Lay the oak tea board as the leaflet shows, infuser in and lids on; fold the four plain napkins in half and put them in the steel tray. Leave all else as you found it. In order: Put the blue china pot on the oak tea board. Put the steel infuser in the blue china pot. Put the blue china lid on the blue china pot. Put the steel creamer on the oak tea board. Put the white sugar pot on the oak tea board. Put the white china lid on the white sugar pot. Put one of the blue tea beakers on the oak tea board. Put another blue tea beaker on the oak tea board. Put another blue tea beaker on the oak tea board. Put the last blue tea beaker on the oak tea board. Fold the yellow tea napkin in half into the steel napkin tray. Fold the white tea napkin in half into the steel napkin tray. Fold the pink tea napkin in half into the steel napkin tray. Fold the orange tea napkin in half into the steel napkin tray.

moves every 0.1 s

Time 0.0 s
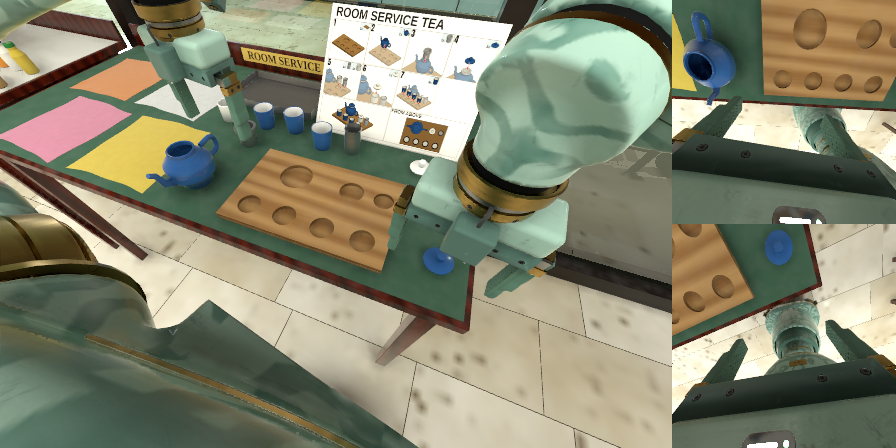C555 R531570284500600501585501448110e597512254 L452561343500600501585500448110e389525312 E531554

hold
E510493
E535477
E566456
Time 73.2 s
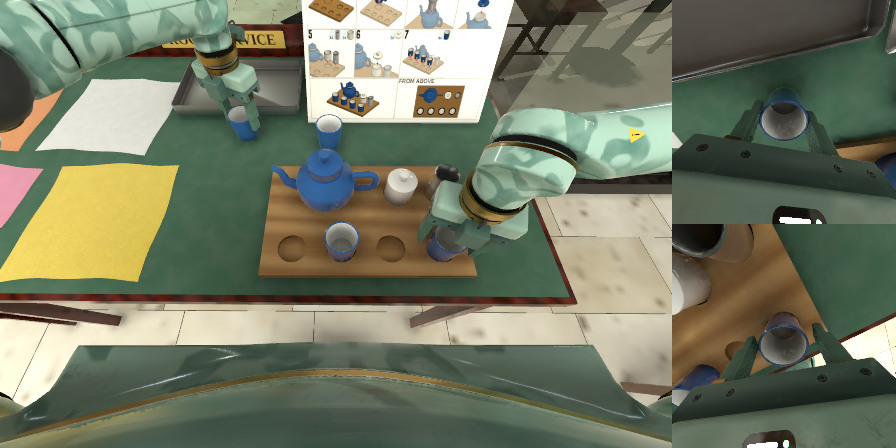C563 R547600291500600500594500465076e617530283 L449602367499600500590501457057e413535305 E500563

R499468500 L500468498
R499464501 L499465495
R496464507 L499469486e486477492
R493467514500499500500 L499476475500501499500
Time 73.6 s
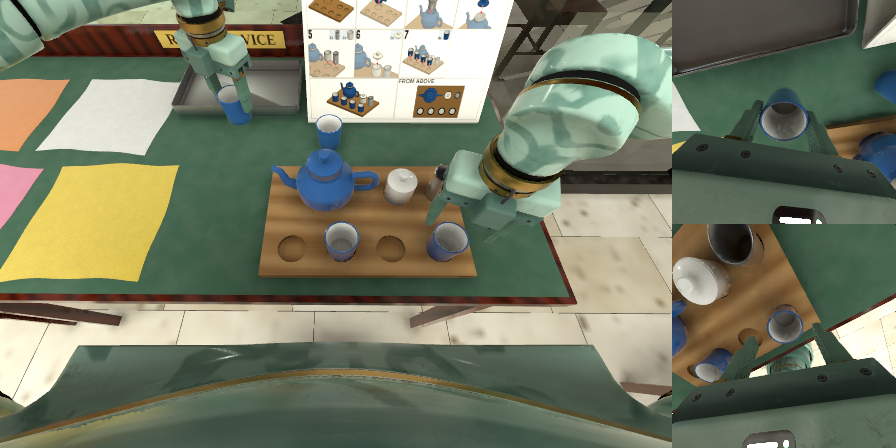C563 R546586293500600500594500465076e617522282 L449589364499600500590501457057e410527303 E500563

R487475522500497500500 L499485465
R483482530500496500500 L498492457
R481487536500496500500 L498495454499501500500
R480489539500497500500 L499495453499502500500
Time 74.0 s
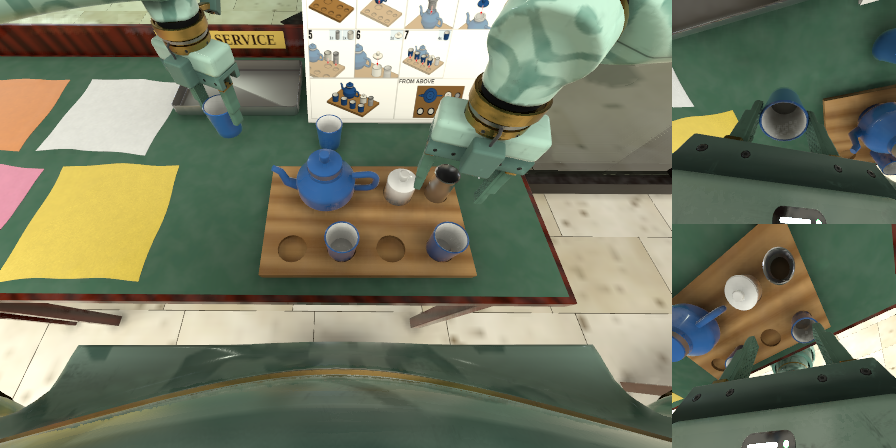C563 R541578303500600500595500469076e610517288 L448584350500600501590501456057e397522296 E500563

R479490540501496501500 L499496452
R478491540501496501500 L499496452499501499500
R477492539501496500500 L499496453499501499500
R476494538501496500500 L501496454499502500500
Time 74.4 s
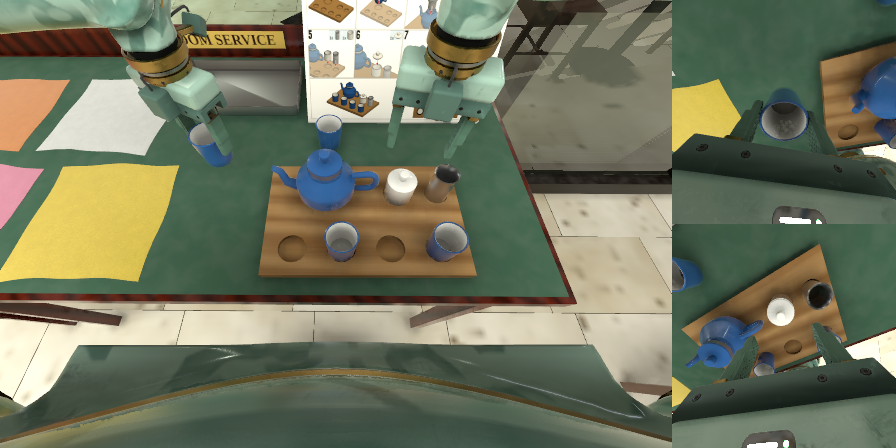C563 R531574322500600499597500475076e598514296 L447582328500600501589500454057e386520287 E500563

R474496537501496500500 L508497457
R472499535501496500500 L515499461499502500500
R469501534501496500500 L524500466
R468502533501496500500 L531501469499502499500
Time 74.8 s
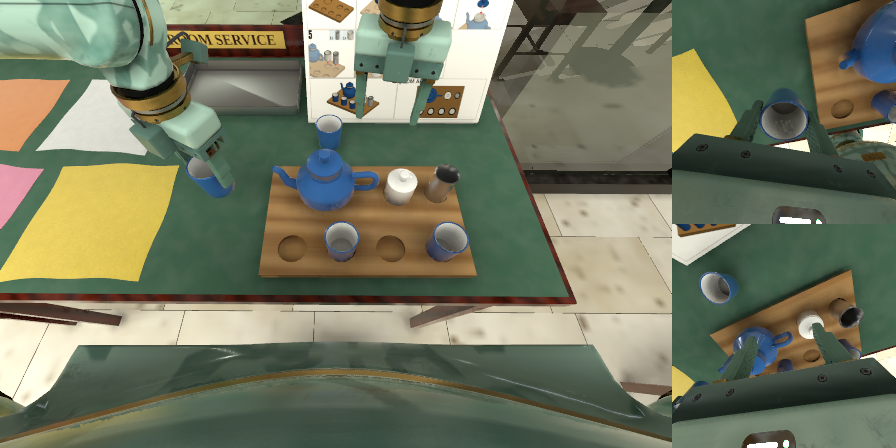C563 R519573337500600499598500481076e582514302 L453582312500600501588500452057e385517285 E500563

R467503532501496500500 L536502472500503499500
R467503532501496500500 L538502473
R467504532501496500500 L539502473500502500500
R469505530501496500500 L539503473500502500500
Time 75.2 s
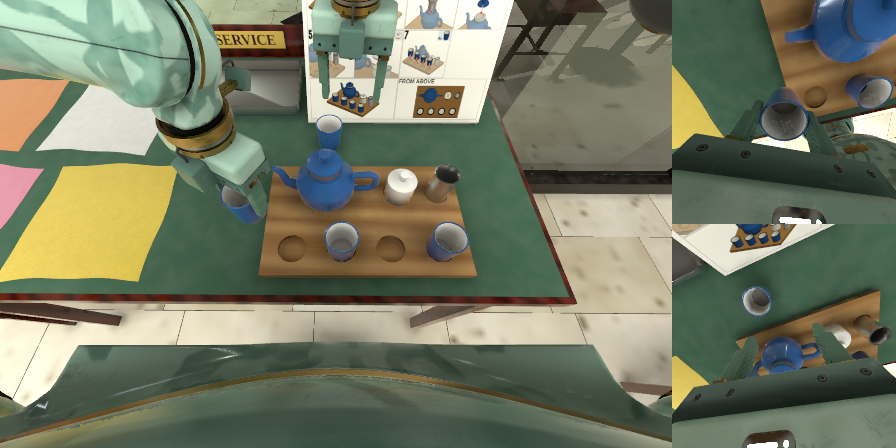C563 R505574351500600499599500487076e561516306 L468583300500600501586501449057e397514294 E500563

R475512524502496501500 L535506476500502499500
R482520518 L529511480500502499500
R490527511501499500500 L519519487
R496530505 L510524493
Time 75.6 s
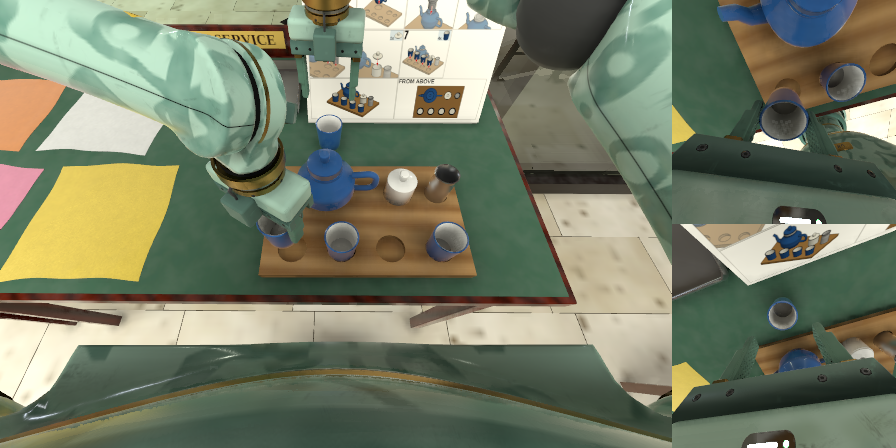C563 R496581359499600499600501491076e546523306 L479588292500600501585501447057e410514301 E500563

R499528502 L503525497
R500522501 L501521499
R501512500501500500500 L500512499
hold
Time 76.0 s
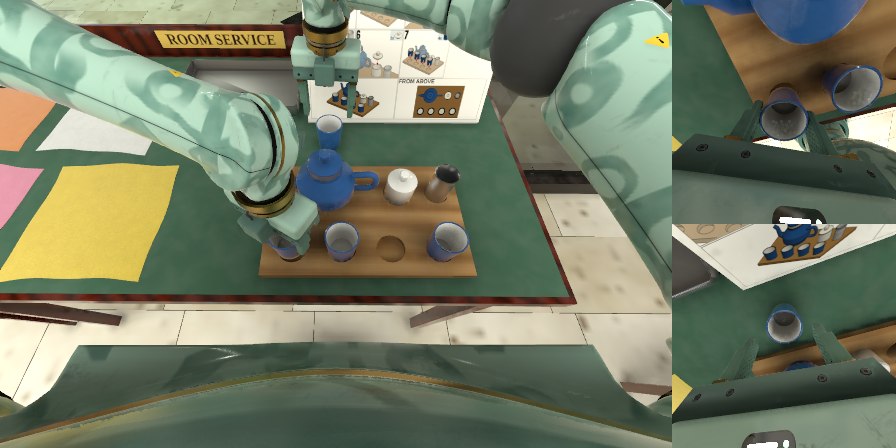C563 R496591360500600500600500491076e545528307 L480597291500600501585500447057e412520303 E500563

R500500499
hold
hold
hold
R501502499 L501500500
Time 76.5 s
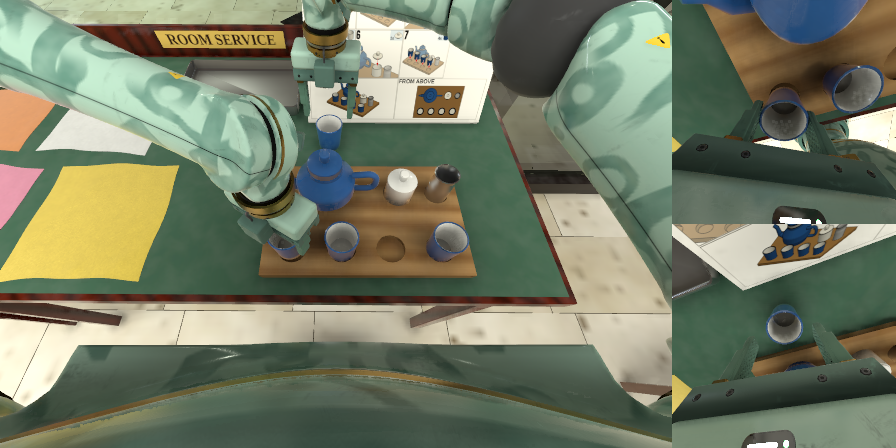C563 R496591360500600500600500491076e545528307 L480597291500600501585500447057e412520303 E500563

R501506499 L501502500
R500509500 L501503500
R500510500 L501504500
R500511499 L500504500
